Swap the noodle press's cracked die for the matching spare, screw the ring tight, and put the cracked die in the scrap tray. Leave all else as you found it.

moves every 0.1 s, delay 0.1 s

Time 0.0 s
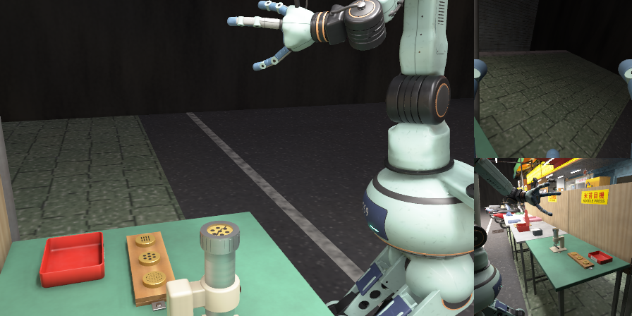C518 R508504500415507552552525582142t500418647i571541647m429541647e609450521

hold
B505501500
B517502500
B532505500
B545507500
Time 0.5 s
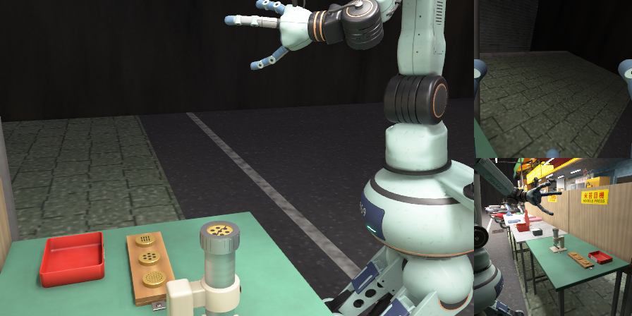C518 R505504499414507551551525582142t500418647i571541647m429541647e607450520

B553508500
B552508500
B546507500
B534505500
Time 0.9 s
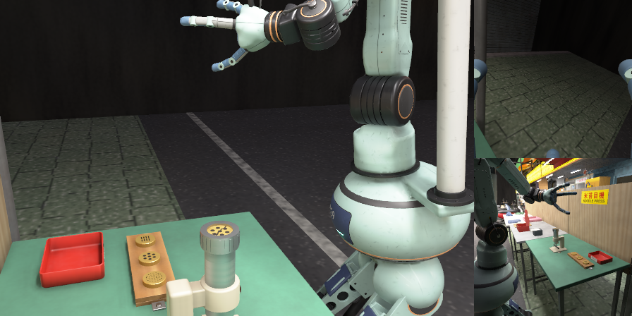C518 R481504494415507551552524582142t500418647i571541647m429541647e586450515

B519502500
hold
hold
hold
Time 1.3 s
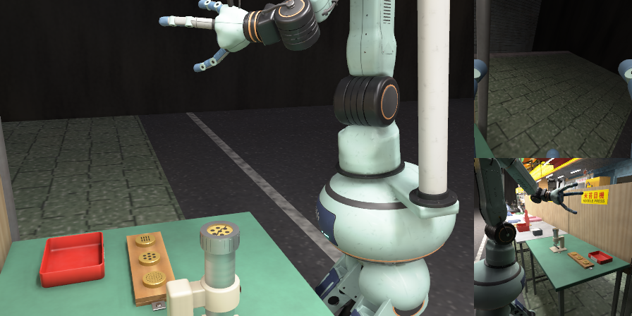C518 R474504493415507552552524582142t500418647i571541647m429541647e576450513

hold
hold
hold
hold
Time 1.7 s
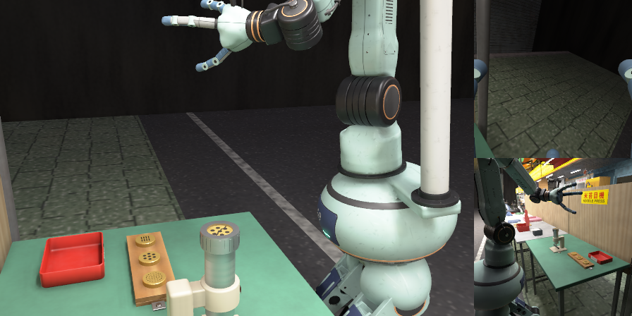C518 R475504493415507551552524582142t500418647i571541647m429541647e577450513

hold
hold
R501502496496500500500t500505500i495497500m505497500
R502504490492500500500t500512500i490494500m510494500
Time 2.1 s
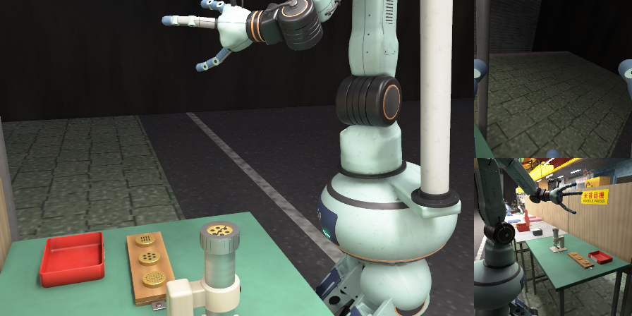C518 R475504492415507551552525582142t500418647i571541647m429541647e577450513

R503506484488500500500i490494500m510494500
R504507480484500500500t500509499i491495499m509495499
R505508477481500500500t500506500i491495500m509495500
R505509477481501500500t500506500i490495500m510495500
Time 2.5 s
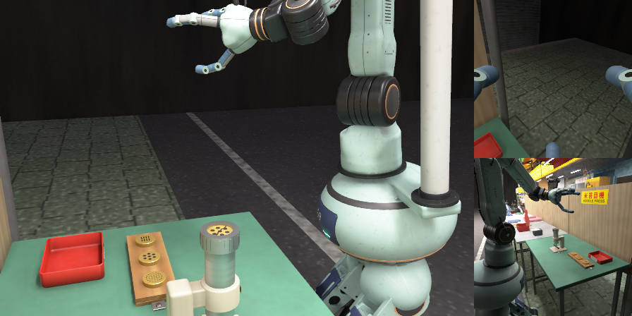C518 R477507485415518549552541575119t500431647i558533647m442534647e575450513

R505509477481502500500t500506500i490494500m510494500
R504508477481502500500t500507500i490494500m510494500
R504508477481502499500t500507500i490494500m510494500
R505509478481503499500t500508500i490494500m510494500
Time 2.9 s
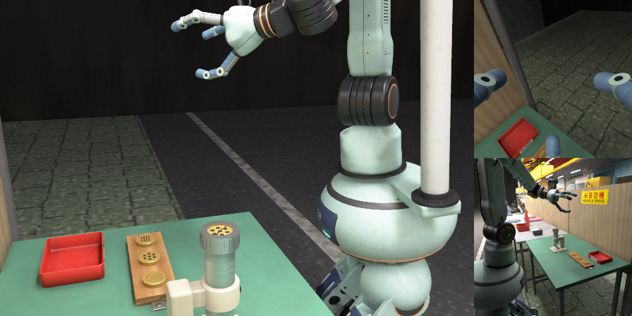C518 R479511475416531544553561559096t500439647i547527647m453527647e572450512

R505509478481503499500t500508500i496498500m504498500
R504508477481504499500t500509500i496498500m504498500
R504508477482504499500t500509500
R505509477482504498500t500501500
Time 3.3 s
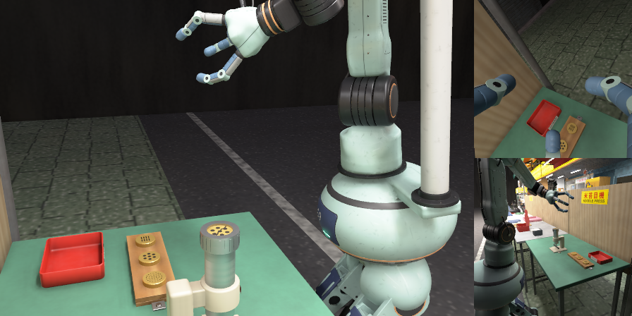C518 R481515465419544538557574537079t500450647i540523647m460523647e570450510

R505509477482505498500t500505499i490494498m510494498
R504508478482506498500t500504500i499499500m501499500
R504509477482506498500t500507499i493496499m507496499
R504509477482506497500t500502501i504502501m496502501
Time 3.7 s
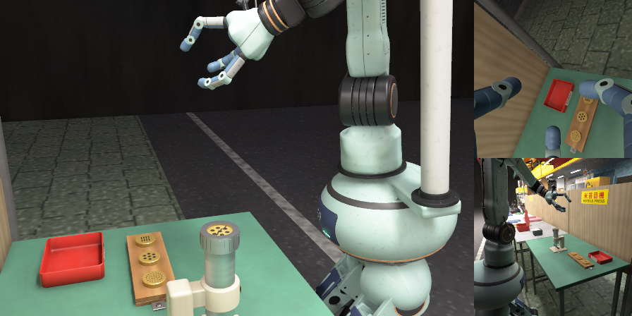C518 R483519454423555531561579511067t500455646i535520646m465520646e568450506

R505509478483506497500
R505508479483506497500t500499500
R504509478483507497500i502501500m498501500
R504509477483508496500
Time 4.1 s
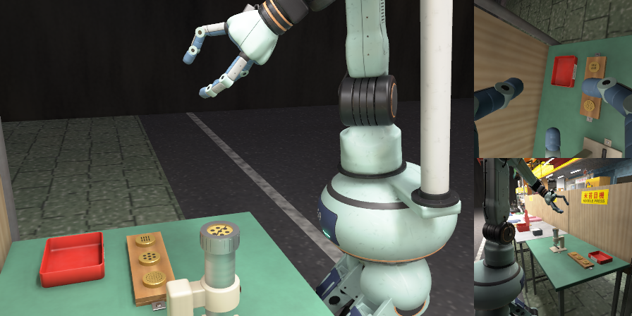C518 R485524444428566523564575484070t500456647i537521647m463521647e566450503

R504509477483507496500
R504508478483508496500
R505508478484508495500
R505509477484509495500
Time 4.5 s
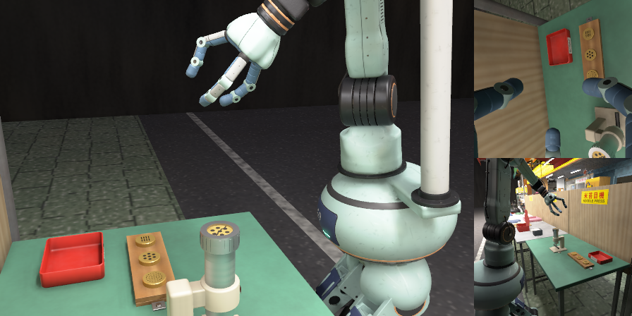C518 R487528434434574513564564458071t500456646i538522647m462522647e564451500

R504509478484509495500
R504509478484509495500
R504509478485509494500
R504509478485509493500
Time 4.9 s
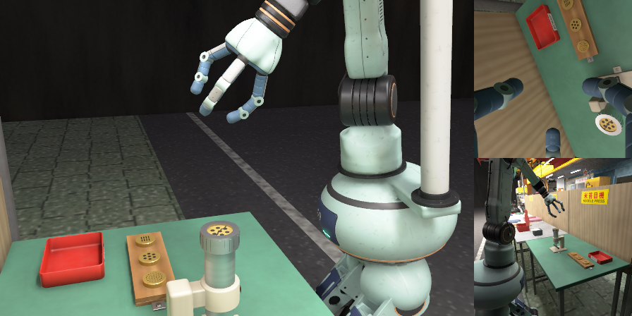C518 R489532424442581504561547436071t500456646i538522647m462522647e562451496

R504509478485510493500
R504509478486510493500
R505509478486510493500
R504509478486510493500
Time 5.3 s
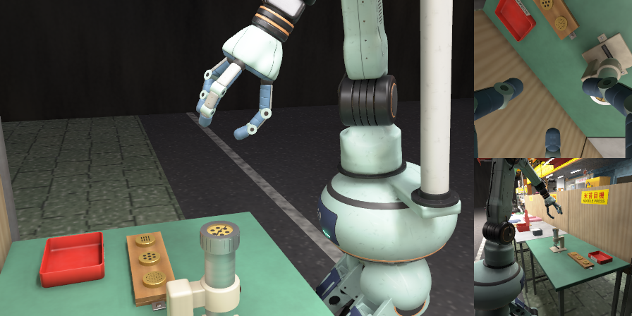C518 R491536414450587494554525420071t500456646i538522647m462522647e560452491

R504510477486510492500
R504510477486510491500
R504509478487510491500
R505509479487511491500
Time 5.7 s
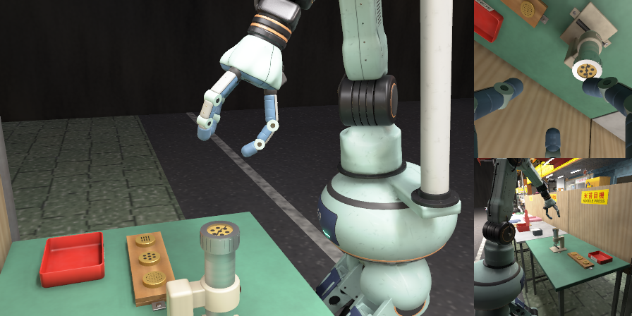C518 R493540404459590483542502409071t500456646i538522647m462522647e557453487

R505509478488511491500
R505509477488511490500
R504509478488510490500
R504509479488510490500
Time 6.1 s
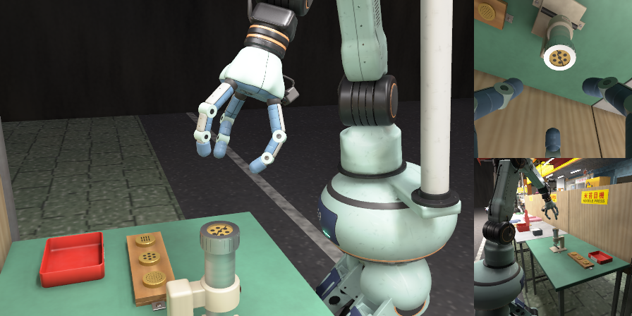C518 R496544394468591472525480405071t500456646i538522647m462522647e554455483

R503507484491508492500
R502505488494506494500
R501502494497503497500
R501501498
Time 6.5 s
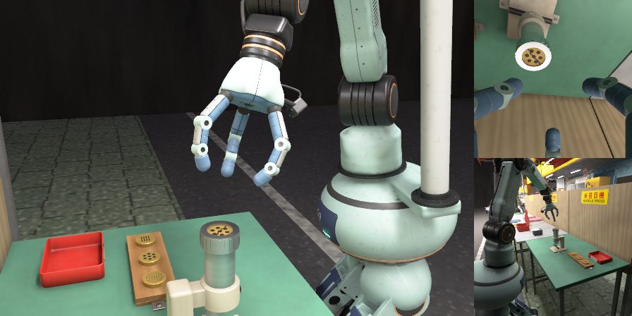C518 R497547387474590465512467406071t500456646i538522647m462522647e552456479

hold
hold
R499504501502502497500
R498509501504504494500
R495514501507506492500
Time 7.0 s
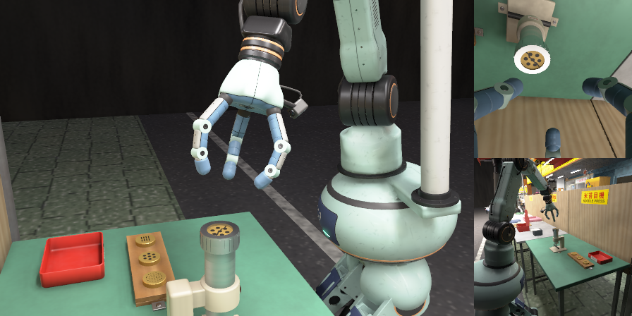C518 R497548387477591467509468406071t500456646i538522647m462522647e551457478

R494519502510508490500
R494521502511510489500
R494520502512510489500
R494520502512510489500
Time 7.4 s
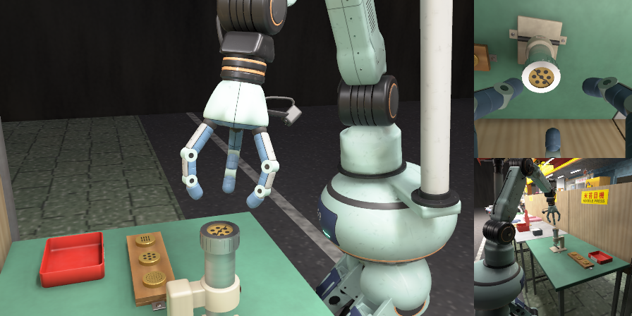C518 R495556389488598483493482402071t500456646i538522647m462522647e546462470

R494522502511510490500
R495526501509508493500
R497528501506505496500
R499524501
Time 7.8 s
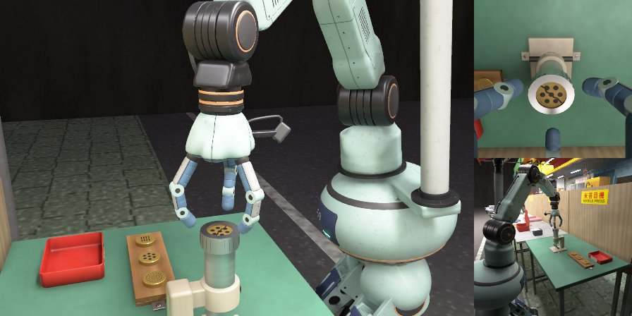C518 R493567390500600499478498402071t500456646i538522647m462522647e538470459

R500516501
R500508500500500500500
hold
hold
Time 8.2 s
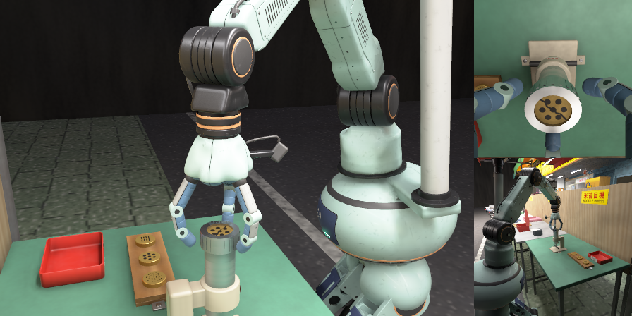C518 R492573390500600500477500403071t500456646i538522647m462522647e536474456

hold
R500500500500499500500t500506500i495497500m505497500
R500500500500498500500t500512500i489494500m511494500
R500500500500499500500
R500500500500501500500t500502500i496498499m504498499
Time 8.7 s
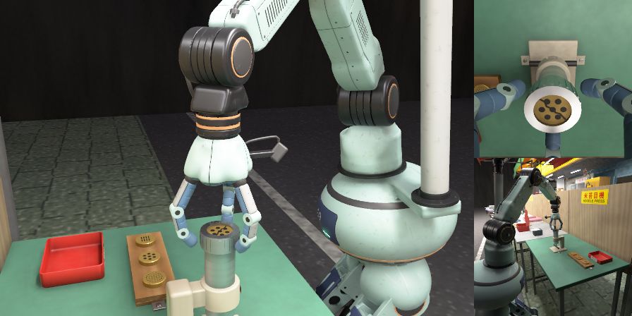C518 R492573390500600500479500402062t500461646i534519647m466519647e536474456

R500500500500500500500t500509497i488493495m513493495
Rt500518493i477487489m523486489
R500500500500500500500t500523491i472484486m528483486
R500499500500499500500m528483486
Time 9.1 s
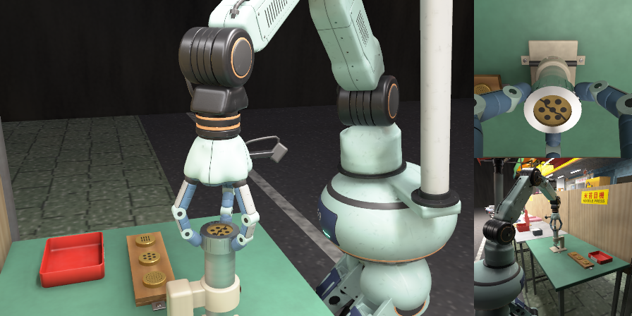C518 R492573390500600500479500402051t500466646i529517646m471517646e536474456

R500499500500486500500t500522492
R500499500500470500500
R500499500499457500500i475483487m529485486
R499499500499448500500
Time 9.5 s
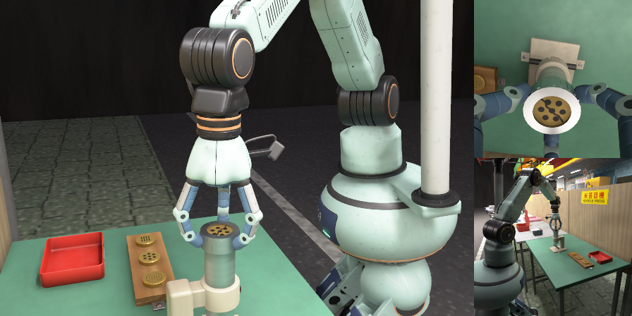C518 R493573390500600500500500400050t500467646i526518645m470515646e536474456

R499499500500445500500i476482488m530486486
R499499500500445499500
R499499500499444499500
R500499500499445500500
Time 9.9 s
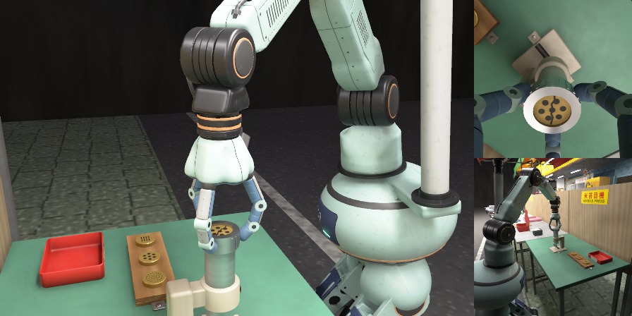C518 R493573390500600500571500430050t500467646i528516646m471517646e536474456

R500500500499445500500i473484486m527483486
R500500500500444499500
R500500500500445499500
R500500500499446500500
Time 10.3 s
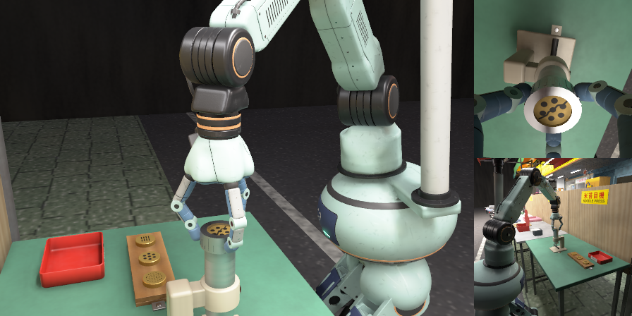C518 R493573390500600500600500504050t500467646i528516646m472517646e536474456

R500500500499452500500
R500500500500461499500
R500500499500477499500i475483487m527483487
hold
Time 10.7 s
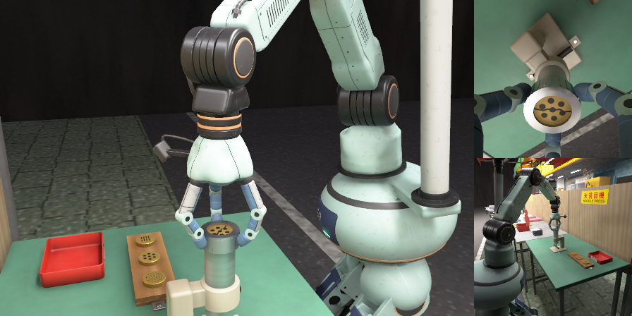C518 R493573390500600500573500568050t500467646i528516646m471517646e536474456

hold
R500500500500500500500
hold
Rt500516494i480487491m521487491
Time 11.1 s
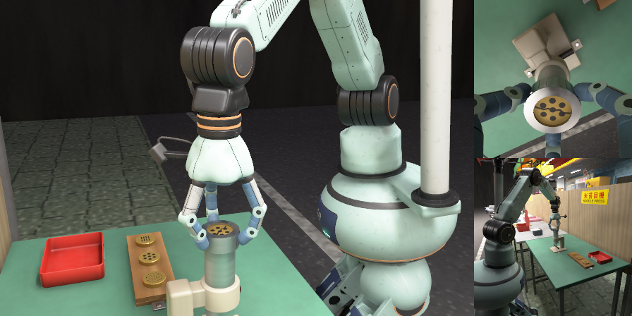C518 R492573390500600500568500573050t500467646i528516646m471517646e536473456

R500500499500499499500t500506499i493495498m507495498
Rt500499500i501500500m499501500
Rt500497500i502501500m497502500
R500500500500504500500t500496500i503502500m497502500
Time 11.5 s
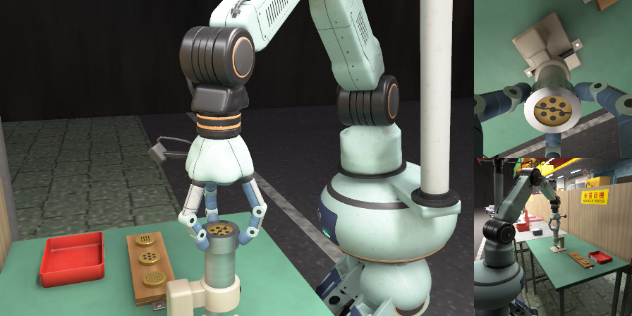C518 R492573390500600500568500574052t500466646i529517646m470517646e536474456

R500500500500517500500
R500500500500531500500t500499500
R500500500501544500500t500499500i502501500m498501500
R500500500501551500500i502501500
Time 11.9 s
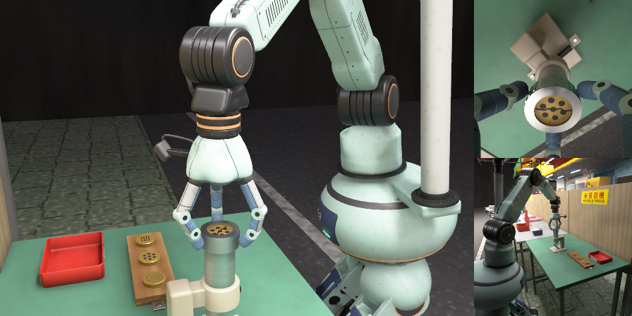C518 R492573390500600500583500555059t500462646i532519646m468519646e536473456

R500500500500555501500t500498500i502501500
R500500500500555501500t500498501m499500500
R500500500501556500500
R500500500501556500500
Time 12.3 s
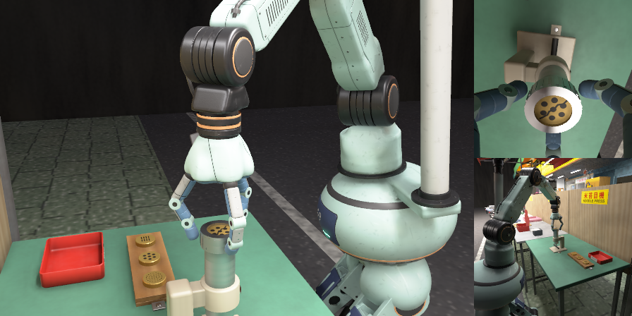C518 R492573390500600500598500481062t500461646i534520646m466520646e536473456

R500500500501554500500
R500500500500554501500
R500500500500555501500
R500500500500554500500
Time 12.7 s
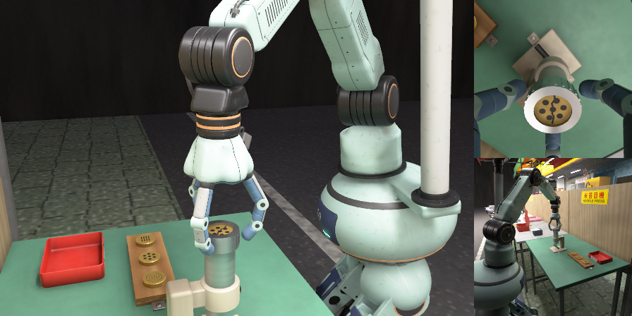C518 R492573390500600500552500414063t500460647i534520646m466520646e536474456

R500500500501555500500
R500500500501556500500
R500500500500556500500
R500500500500555501500
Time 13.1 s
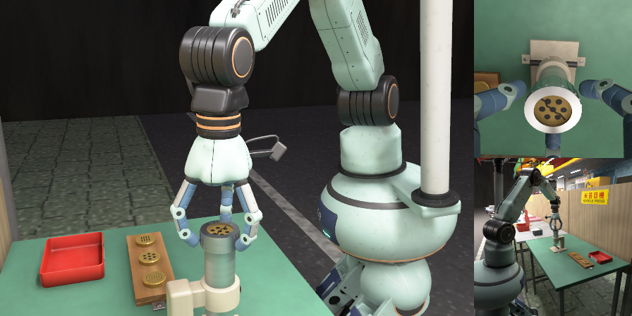C518 R493573390500600500473500404063t500460647i534520646m466520646e536474456

R500500500501555501500
R500500500501555500500
R500500500500554500500
R500500500500555501500
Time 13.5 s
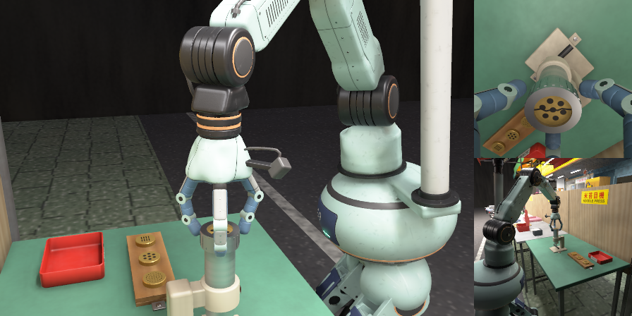C518 R493573390500600500411500454063t500460647i534520646m466520646e536474456

R500500500500555501500
R500500500500555500500
R500500500500555500500
R500500500501554500500
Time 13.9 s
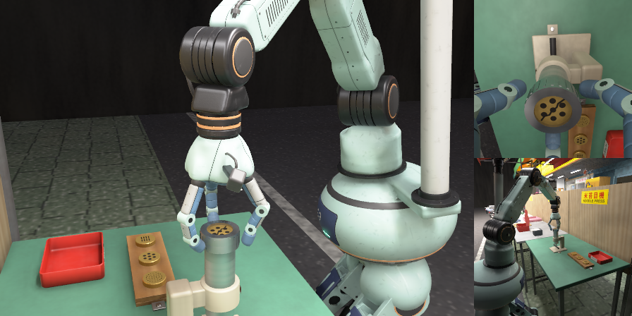C518 R493573390500600500406500535063t500460647i534520646m466520646e536474456

R500500500501554501500
R500500500501555501500
R500500500500555501500
R500500500500553500500
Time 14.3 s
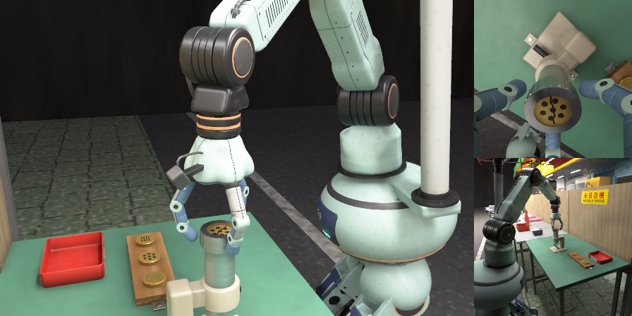C518 R492573390500600500461500592063t500460647i534520646m466520646e536474456

R500500500500548500500
R500500500501539500500
R500500500501522500500
hold
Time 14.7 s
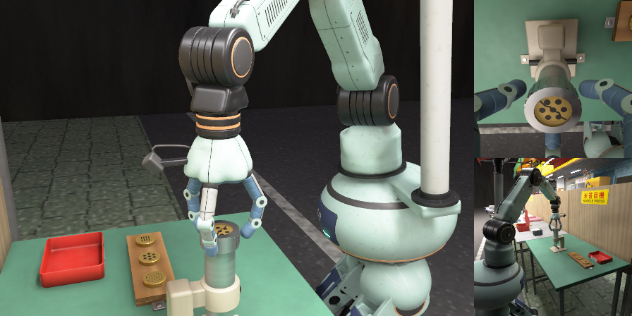C518 R492573390500600500530500595063t500460647i534520646m466520646e536474456

hold
hold
R500500500500499500500t500505500i496498500m504498500
R500500500500498500500
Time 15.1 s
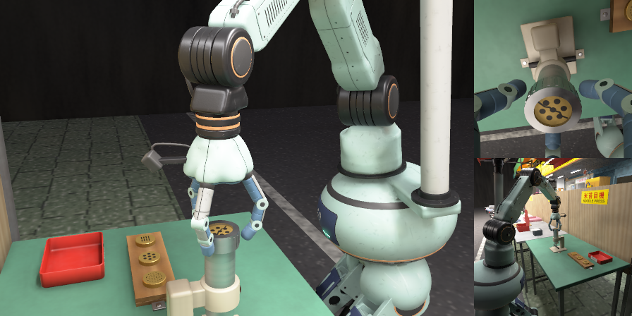C518 R492573390500600500536500593063t500460647i534520646m466520646e536474456

R500500500500499500500t500505500i496498500m504498500
R500500500500499500500t500505500i496498500m504498500
R500500500499486500500t500505500i496498500m499500500
R500500500499470500500t500501500i499499500m501499500
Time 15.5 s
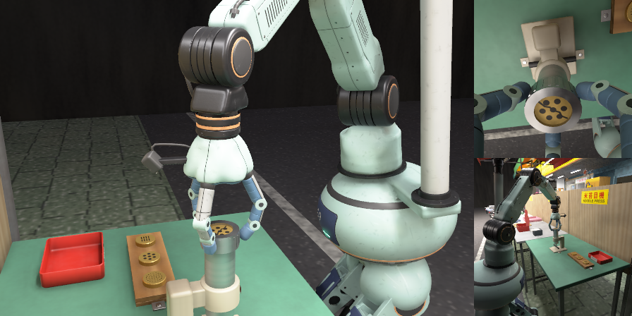C518 R492573390500600500532500595054t500466647i530518646m469518647e536474456

R500500500500457500500t500510497i489492496m513493496
R501500500500449500500t500518493i479486491m524487490
R501500500499445500500t500523491i474484488m528484487
R500500500499445499500t500521491i475485488m526485488
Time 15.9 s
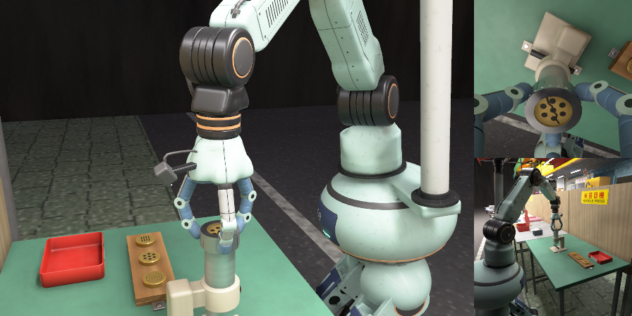C518 R492573390500600500467500594051t500467646i529517646m471517646e536474456

R500499500500445499500t500520492i476486489m524485489
R500499500500445500500
R500499500499444500500t500519493i477486490
R500499500499445499500
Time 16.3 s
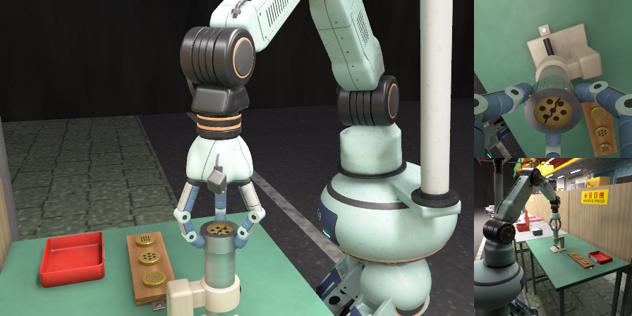C518 R493573390500600500408500539050t500467646i528517646m471517646e536474456

R500499500500446499500
R500499500500446499500
R500499500499444499500
R500499500499444499500
